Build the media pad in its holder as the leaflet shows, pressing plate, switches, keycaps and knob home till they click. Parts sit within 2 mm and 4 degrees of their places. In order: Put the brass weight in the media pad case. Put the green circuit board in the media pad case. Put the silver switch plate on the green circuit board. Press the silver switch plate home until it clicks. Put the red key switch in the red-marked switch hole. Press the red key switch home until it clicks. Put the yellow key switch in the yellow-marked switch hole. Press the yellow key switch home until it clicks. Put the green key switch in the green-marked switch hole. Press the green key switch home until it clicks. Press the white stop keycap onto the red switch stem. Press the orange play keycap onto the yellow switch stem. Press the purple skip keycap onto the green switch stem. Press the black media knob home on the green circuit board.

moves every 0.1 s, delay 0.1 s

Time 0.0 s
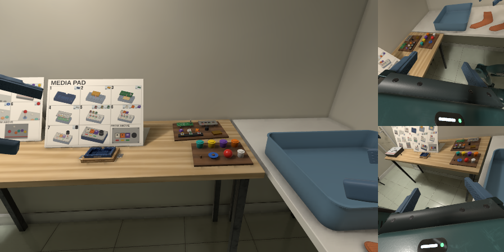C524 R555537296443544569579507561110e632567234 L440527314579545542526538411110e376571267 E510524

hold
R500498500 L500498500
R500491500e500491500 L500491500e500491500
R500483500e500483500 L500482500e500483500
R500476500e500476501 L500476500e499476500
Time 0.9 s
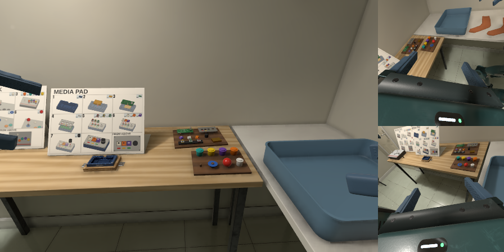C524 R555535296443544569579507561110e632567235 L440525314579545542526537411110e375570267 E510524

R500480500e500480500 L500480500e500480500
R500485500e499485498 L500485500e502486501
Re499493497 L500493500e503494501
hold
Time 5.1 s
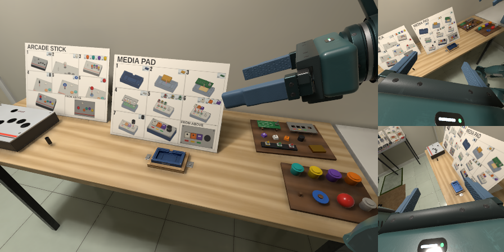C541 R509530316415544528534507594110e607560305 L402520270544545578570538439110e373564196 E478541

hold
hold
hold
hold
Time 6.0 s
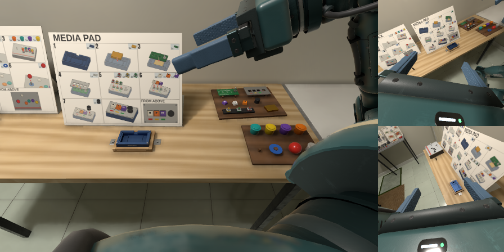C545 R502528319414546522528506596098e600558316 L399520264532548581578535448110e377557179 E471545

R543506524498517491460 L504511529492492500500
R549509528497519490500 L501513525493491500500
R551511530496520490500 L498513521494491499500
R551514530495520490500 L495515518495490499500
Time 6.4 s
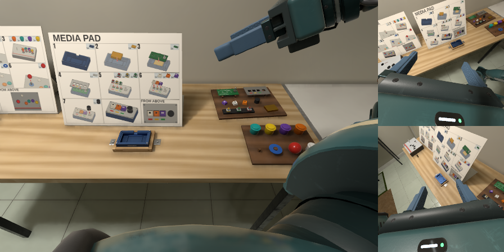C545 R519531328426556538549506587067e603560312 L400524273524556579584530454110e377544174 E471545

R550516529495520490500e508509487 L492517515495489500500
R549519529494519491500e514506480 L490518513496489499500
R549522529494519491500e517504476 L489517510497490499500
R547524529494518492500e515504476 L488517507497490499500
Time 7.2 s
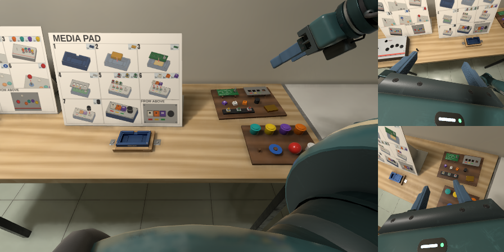C545 R558550353466577554586503550058e612566296 L390539281502565576595522478110e379533171 E471545

R535537528494514496500e505506485 L483518497499489497500
R531540527495512496500 L483518495499489497500
R527544526496510497500 L484519494499490497500
R523546525496509497500 L484519492500490496500
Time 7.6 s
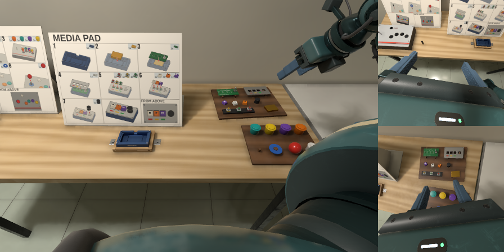C545 R572565364480583552594501534058e614569290 L384546280493565575598518493110e377548175 E471545

R520548524496508498500 L484519491500490496500
R515550523497506498500 L484520490501490495500
R511551522499504499500 L485520490501490495500
R507550520500503499500 L486521489501490495500
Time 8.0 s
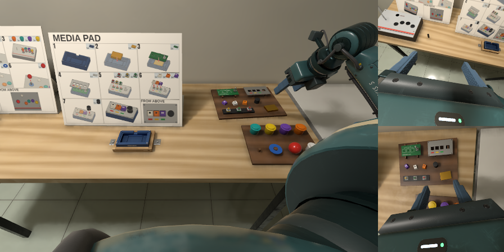C545 R579585374488586549597500524058e614572287 L377555276487565575599511507110e380564177 E471545

R504548517 L488520488502490494500
R502538511500501500500 L490520488502491494500
R500525504 L492518490502492494500
R500512500 L495511494
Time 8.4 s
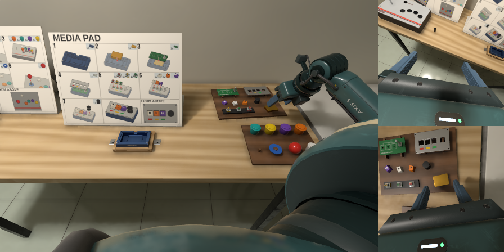C545 R581603380489587549598500521058e613575285 L372564271482564575597501522110e389579175 E471545

R499505500 L498504498500498499500
hold
L501500500
R500500501
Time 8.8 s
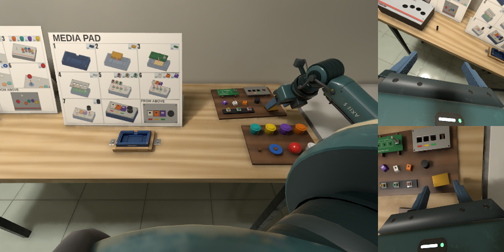C545 R581604380489586549598500521058e612576285 L371565270482564574597500524110e390580175 E471545

R498501509505500501500
R496503516509500502500
R497507515509500502500
R498509510506500501500
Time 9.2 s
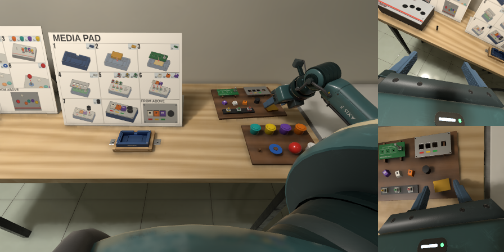C545 R580605384488582556598500521058e612577285 L371565270482564574597500524110e390580175 E471545

R499508505
R500505502
R500503500
hold
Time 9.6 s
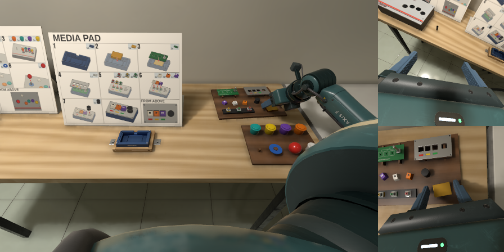C545 R579608386488580559598500521058e610580284 L371565270482564574597500524110e390580175 E471545

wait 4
R501500500
hold
hold
hold
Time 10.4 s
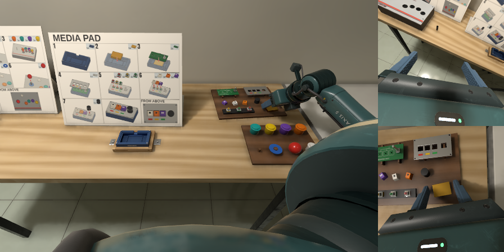C545 R580608386488580559598500521058e610580284 L371565270482564574597500524110e390580175 E471545

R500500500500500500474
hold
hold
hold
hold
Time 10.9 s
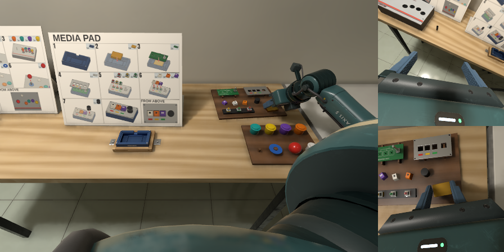C545 R580608386488580559598500521043e610580284 L371565270482564574597500524110e390580175 E471545

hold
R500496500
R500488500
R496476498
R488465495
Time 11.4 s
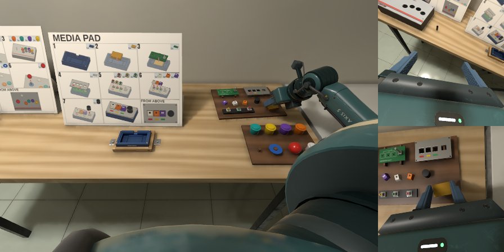C545 R580605386488580559598500521043e611579285 L371565270482564574597500524110e390580175 E471545

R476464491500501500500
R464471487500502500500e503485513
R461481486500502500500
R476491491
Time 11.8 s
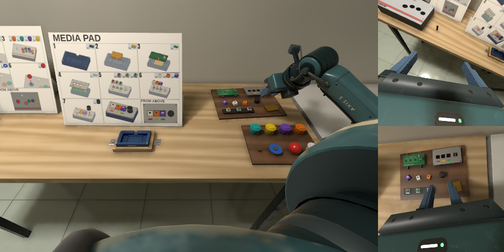C545 R568592382489580559598500519032e612574289 L371565270481564574597500524110e390580175 E471545

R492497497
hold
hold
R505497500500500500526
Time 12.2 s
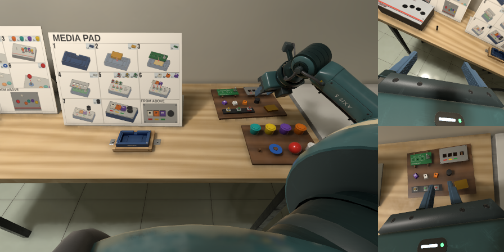C545 R564590380489580559598500519032e612572291 L371565270482564574597500524110e390580175 E471545

R512495500
R524500499500499500500
R533508499500498500500
R533520499
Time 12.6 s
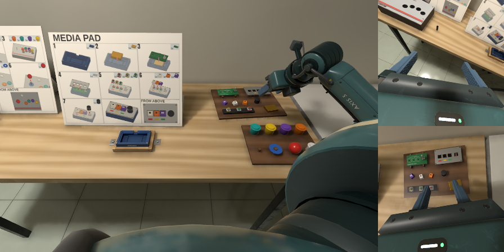C545 R571590380488580559598500520058e612573288 L371565270482564574597500524110e390580175 E471545

R526528500500499500500
R515526500
R505519500
R500510500500500500500
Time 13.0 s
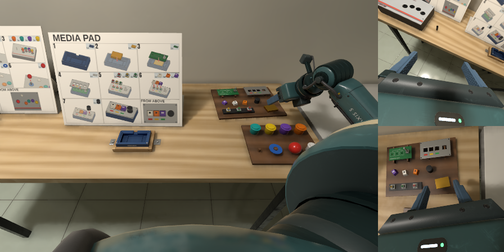C545 R580600380487580559598500521058e612580281 L371565270482564574597500524110e390580175 E471545

hold
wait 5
R499500500
hold
hold
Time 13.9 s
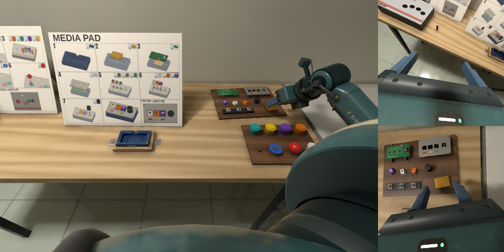C545 R580601380487580559598500521058e611580280 L371565270482564574597500524110e390580175 E471545

hold
R499503509
R499507517
R499512516
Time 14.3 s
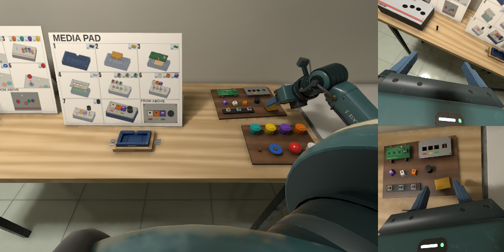C545 R580602383487580559598500521058e611580281 L371565270482564574597500524110e390580175 E471545

R499514509
R499512504
R500510501
hold
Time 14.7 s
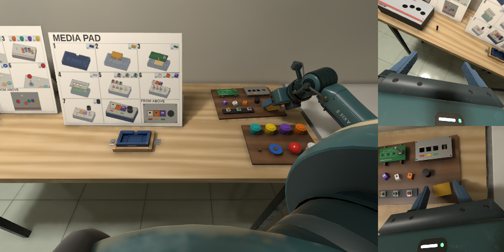C545 R579607386487580559598500521058e610580284 L371565270482564574597500524110e390580175 E471545

hold
hold
hold
R500500500500500500474
hold
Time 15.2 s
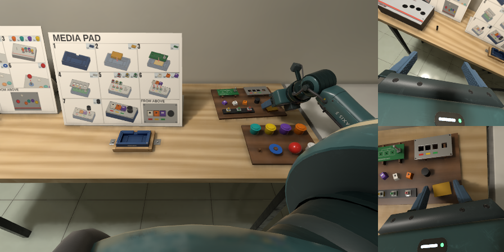C545 R579608386487580559598500521058e610580284 L371565270482564574597500524110e390580175 E471545

hold
hold
hold
hold
R500496500
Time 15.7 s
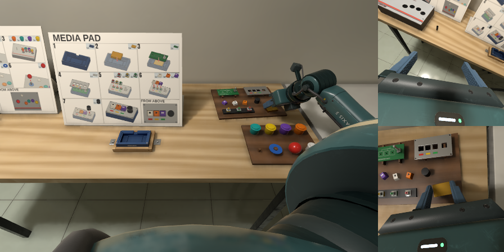C545 R579608386487580559598500521043e610580284 L371565270482564574597500524110e390580175 E471545

R500488500
R496478498
R492476498
R494486498
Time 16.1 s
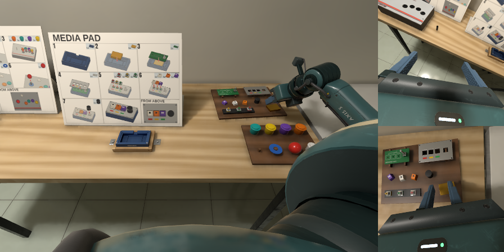C545 R578602386487580559598500521032e611579285 L371565270482564574597500524110e390580175 E471545

hold
R500500500
R500500500500500500526
R502499498499500500500
R505498496497500499500
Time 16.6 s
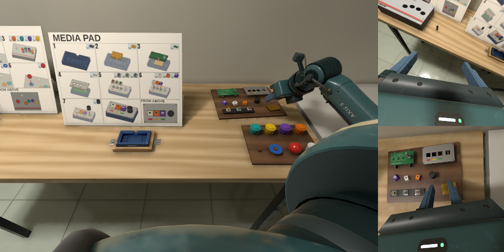C545 R577600385487580559598500521035e611578286 L371565270482564574597500524110e390580175 E471545

R511499493494500498500
R515502490491501498500
R512507491492501499500
R507509495
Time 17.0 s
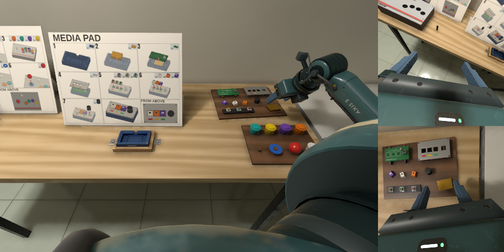C545 R581600382489584552598500521058e612575286 L371565270482564574597500524110e390580175 E471545

R503507498498500499500
hold
R500500500500500500500
hold
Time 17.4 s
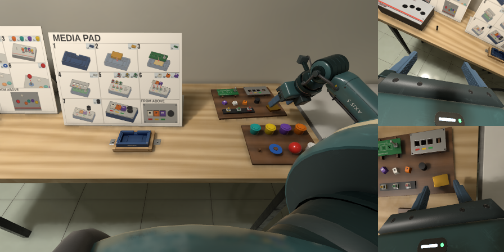C545 R583602381490587549598500520058e613575286 L371565270482564574597500524110e390580175 E471545

hold
R499502505
R498505511
R497508514
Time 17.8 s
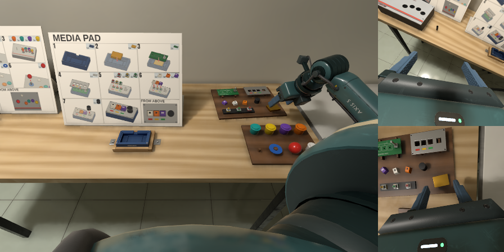C545 R583603382490587549598500521058e612575286 L371565270482564574597500524110e390580175 E471545

R498512511500499500500
R498514507
R499514504
R499511503
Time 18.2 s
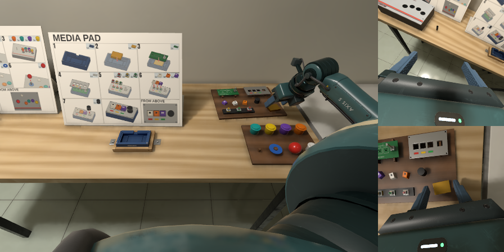C545 R582607386489587549598500521058e612574290 L371565270482564574597500524110e390580175 E471545

R500508501
R500505500
hold
hold
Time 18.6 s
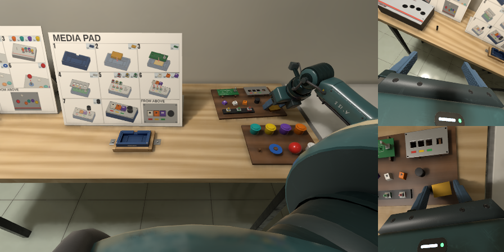C545 R582610387489586549598500521058e611575290 L371565270482564574597500524110e390580175 E471545

R500500499
R500497499
hold
hold
hold
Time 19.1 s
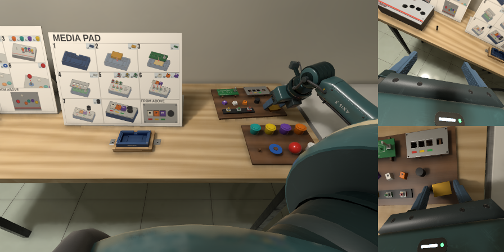C545 R582610387489587549598500521058e611575290 L371565270482564574597500524110e390580175 E471545

R500499500500500500474
hold
hold
hold
hold
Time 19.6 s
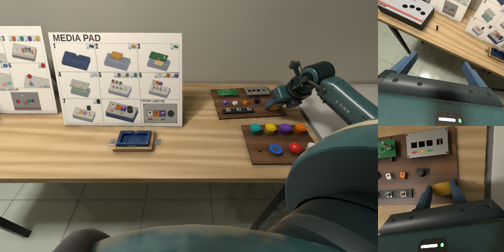C545 R582609387489587549598500521043e611574290 L371565270482564574597500524110e390580175 E471545

hold
R500499501
R500492501
R499483500
R492470497
R482463493500501500500
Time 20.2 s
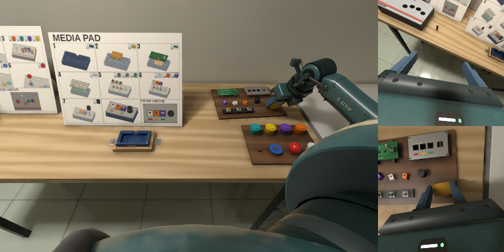C545 R581605387489587549598500521043e612572291 L371565270482564574597500524110e390580175 E471545

R469466489500502500500
R459474485500502500500
R453482483500502500500
R452486482500502500500
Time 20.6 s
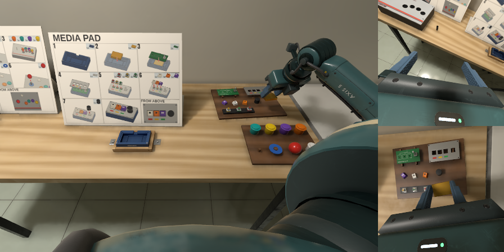C545 R570593383491587549598500519043e612568294 L371565270481564574597500524110e390580175 E471545

R454489483500502501500
R457492484500502501500
R459494485500502501500e488495521
R459495485500502501500e477518523
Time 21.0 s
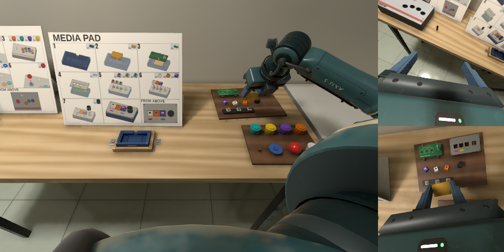C545 R550588375492587549599500516043e611558302 L371565270481564574597500524110e390580175 E471545

R456496485500502501500
R453496484500502500500
R451496482500502500500e459520529
R449496481501502500500e461506529
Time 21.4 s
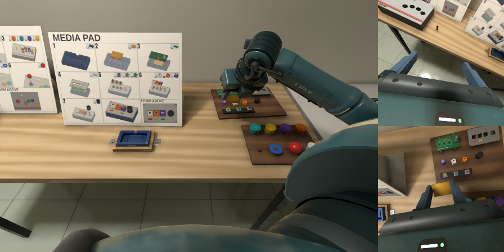C545 R532586369493587550599500513043e599568312 L371565270481564574597500524110e390580175 E471545

R450497481501502500500e461497529
R450498482500502501500e460493528
R450500482499502501500e458491526
R450501482500502500500e456488524
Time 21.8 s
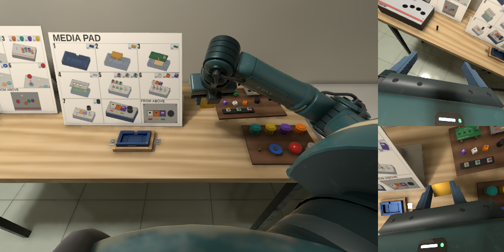C545 R511585361495586550600500509043e582569325 L371565270481564574597500524110e390580175 E471545

R450502481500502500500e454485521
R450503481500502500500e452483518
R450504481500502501500e453479515
R451506481500502501500e454476512
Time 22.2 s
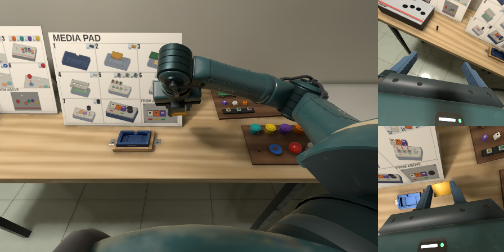C545 R490586353497586550600500506043e562563334 L371565270481564574597500524110e390580175 E471545

R451507482500502501500e452474508
R451509482500502500500e449476503
R453513482499502500500e451477499
R459521484e459483496
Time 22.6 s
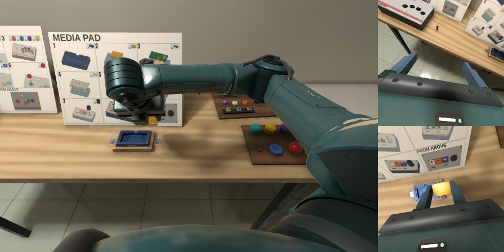C545 R469589345499586551600500502043e541552337 L371565270481564574597500524110e390580175 E471545

R469525488500501501500e469496494
R483524494
R495518498
R501509500
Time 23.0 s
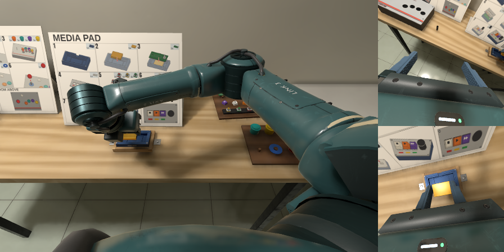C545 R456600340500586550600500500043e528551335 L371565270482564574597500524110e390580175 E471545

hold
hold
R500501505499500500500
R499503511498501501500
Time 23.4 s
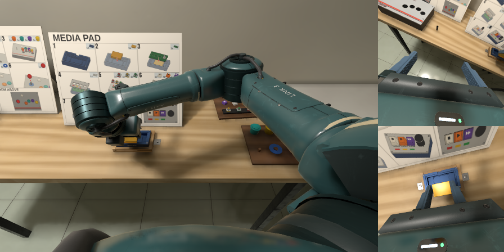C545 R456601340500587550600500500043e528551335 L371565270482564574597500524110e390580175 E471545

R499503513
R499504512498500502500
R500507507
R500510503499500501500
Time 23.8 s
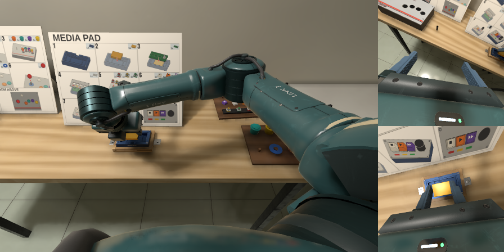C545 R455602345499588548600502499043e530552335 L371565270482564574597500524110e390580175 E471545

R500509500499500501500
R500507499498500501500
R501505499497500502500
R500503499496501503500
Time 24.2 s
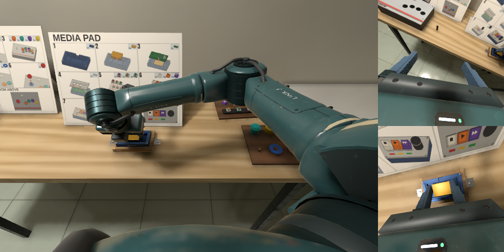C545 R455606345497589546600504500043e531554335 L371565270482564574597500524110e390580175 E471545

R500503499497501503500
R500504499498500502500
hold
R500502500499500500500
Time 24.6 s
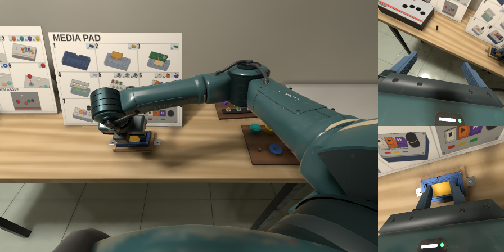C545 R456608345494590542600507499043e533555336 L371565270482564574597500524110e390580175 E471545

hold
hold
R502500501
R504499502
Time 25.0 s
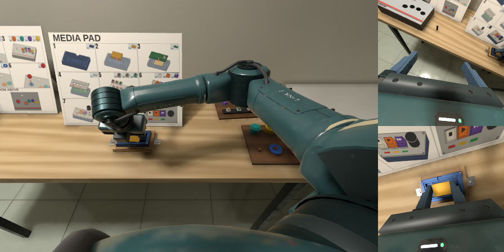C545 R456608345494591541600507499043e533555336 L371565270482564574597500524110e390580175 E471545

R504499504
R503499503
R502500502503500498500
R502501501506500496500
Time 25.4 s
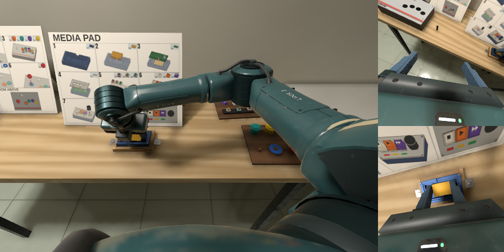C545 R457607346493591541600508499043e534555336 L371565270482564574597500524110e390580175 E471545

R501502501507500494500
R501503500507500494500
R500503500
R500503499
